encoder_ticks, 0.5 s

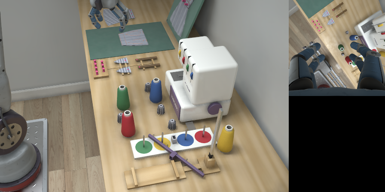R joints -42 6 104 3 55 72, 666 349 357, 17 20 -97, 85 -52 4, 77, tips 18 -50 147, 18 43 147, -18 43 147, -18 -43 147. Torso joints 393. Camera 560 -707 944, 16 73 -66, 98 -21 -1
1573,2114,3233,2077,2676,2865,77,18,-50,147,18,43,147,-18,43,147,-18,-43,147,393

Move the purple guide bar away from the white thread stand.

1655,2126,3237,2025,2672,3065,48,18,-33,147,18,28,147,-18,28,147,-18,-29,147,393
